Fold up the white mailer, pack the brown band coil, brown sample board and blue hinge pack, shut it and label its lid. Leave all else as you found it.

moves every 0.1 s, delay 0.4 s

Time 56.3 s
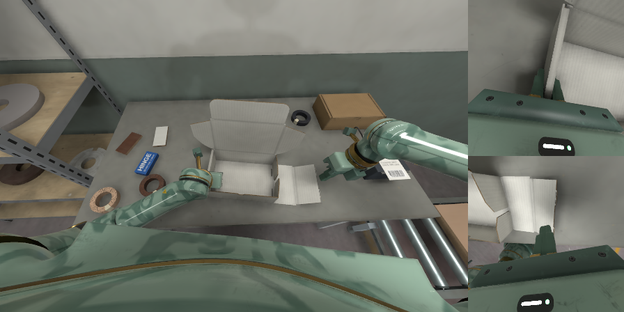C559 R571622300478598501597522506000e630552248 L474642311504587550600500492010e408606251 E506559

R501524499
hold
R500500500501500500500
hold
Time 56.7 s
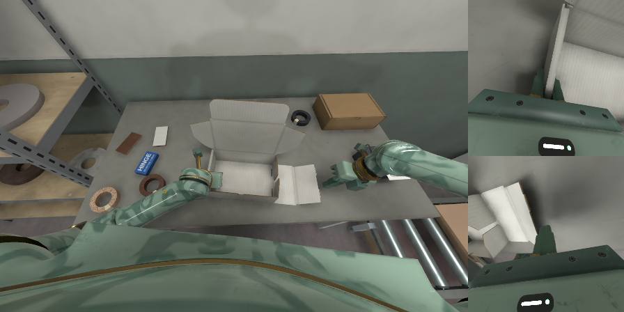C559 R578636298467595503594533490000e631553241 L473642311504587550600500492010e408606251 E506559

R500500500
R497501500500500501500
R484504501500501506500
R470506502501502512500
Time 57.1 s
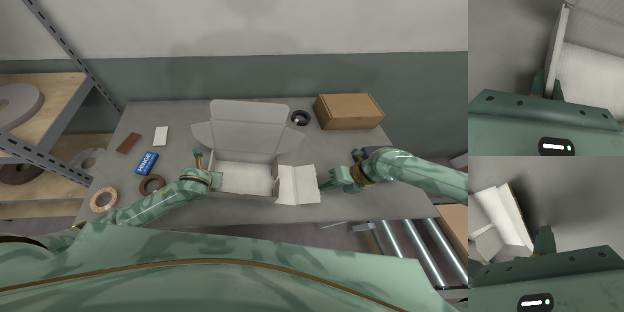C559 R579640298465594504593535491000e631556241 L474642311504587550600500492010e408606251 E506559

R463504503502501515500
R464499504502500515514
R468493504501500514500
R479487506501500511534
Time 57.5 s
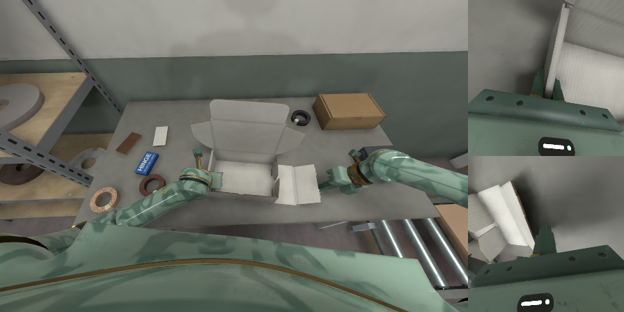C559 R574641298460591504591541490000e630557241 L474642311504587550600500492010e408606251 E506559

R487480504501500508500
R486479504501500506523
R483481505501500504500
R479483505500500502508
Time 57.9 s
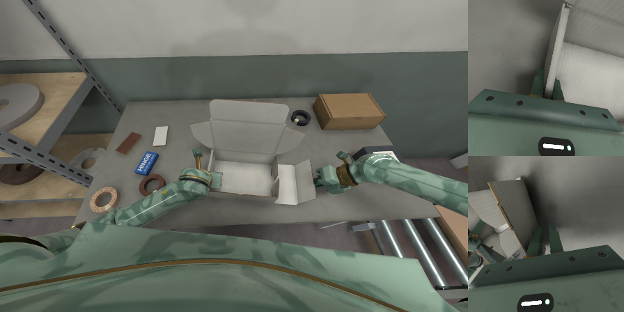C559 R562640300442581506581558491028e628561243 L473642310504587550600500492010e408606251 E506559

R476486506
R473488507e495501516
R470491507
R469493507500501499496
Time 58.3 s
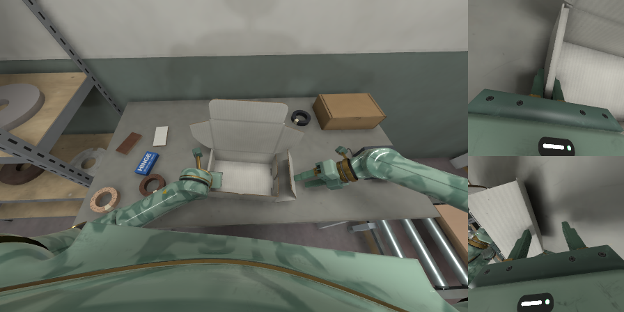C559 R555632301436576507576565492070e629560243 L473642311503587550600500493010e408606251 E506559

R470495508
R473496508500500499490
R477500506500500497500
R481504503500500493497
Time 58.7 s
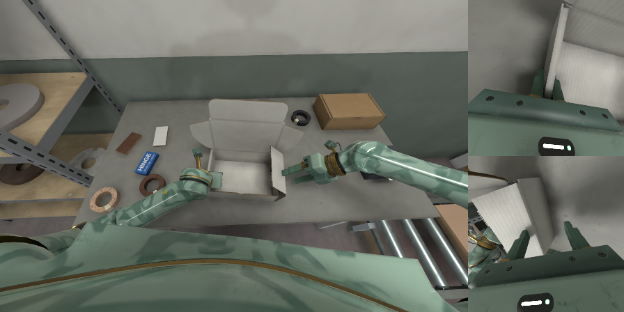C559 R544627304436576507576565491070e626561249 L473642311503587550600501493010e408606251 E506559

R488510501502502486500
R494514500505504480497
R498517500508506476500
R500516500511506476492
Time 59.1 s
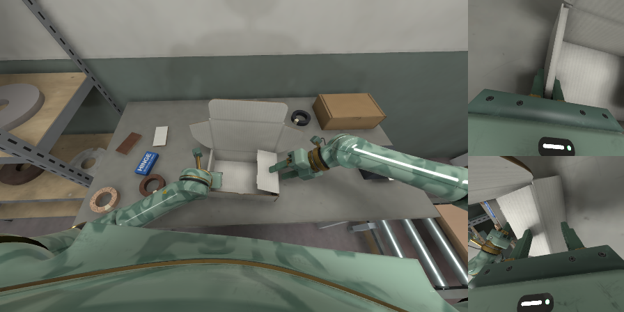C559 R533626306438578507578562491055e621565257 L473642311503587550600501493010e408606251 E506559

R502515500514506476500
R504515500516505476486
R506514500516504475500
R505513499515502477482 L501504500
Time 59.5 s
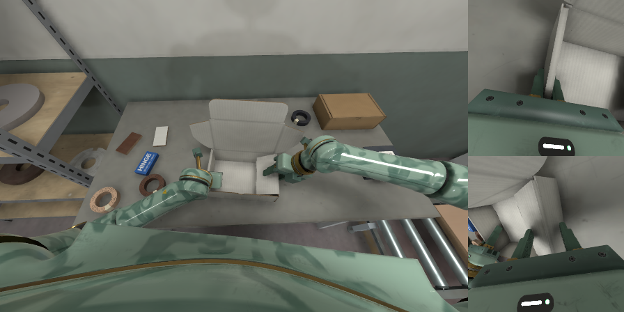C559 R531632306463591517592539490045e616567265 L473642311503587550600500492010e408606251 E506559

R509510499513501485500
R509511499511500495490
R508510499506500499492
R506508499502501499494
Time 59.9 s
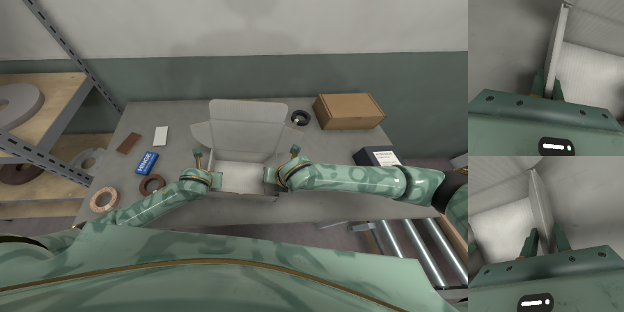C559 R533637306498592539599507489025e606574271 L473642311503587550600501492010e408606251 E506559

R504507499499501499495
hold
hold
hold
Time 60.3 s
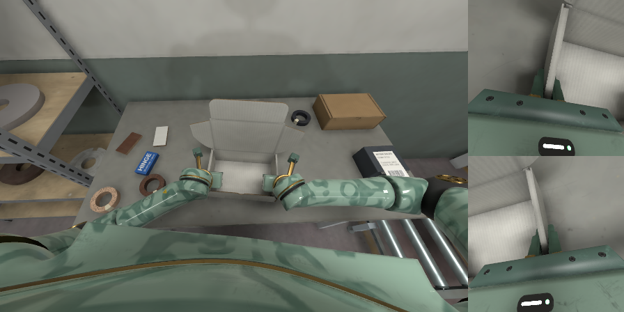C559 R535638306504585552599501490009e603579270 L474642311504587550600500492010e408606251 E506559

hold
R504509499499501499505
R504512499
R504514499
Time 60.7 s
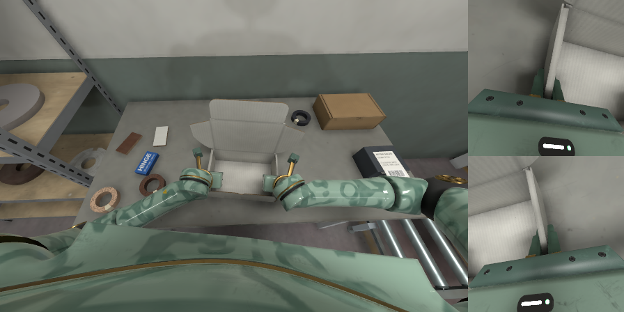C559 R535638306505585552599501490009e603579270 L474642311504587550600500492010e408606251 E506559

R504514499
R504514499
R504514499
R504514499
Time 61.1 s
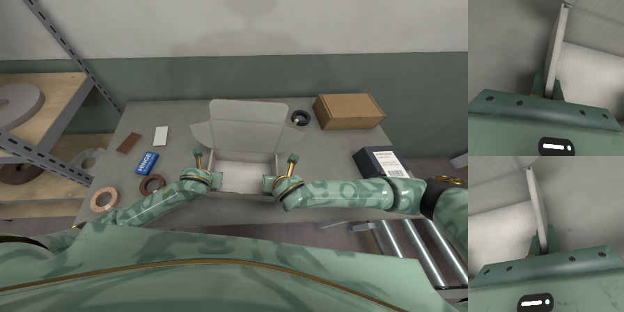C559 R535639307505584553600501490009e603579270 L474642311504587550600500492010e408606251 E506559

R504515499
hold
hold
hold
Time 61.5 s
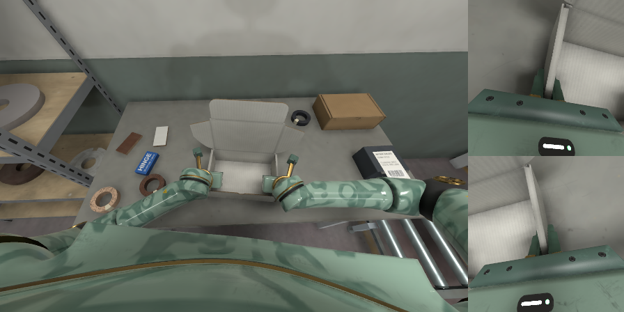C559 R535640307505585553599501490009e603580270 L474642311504587550600500492010e408606251 E506559

R504514499
hold
hold
hold
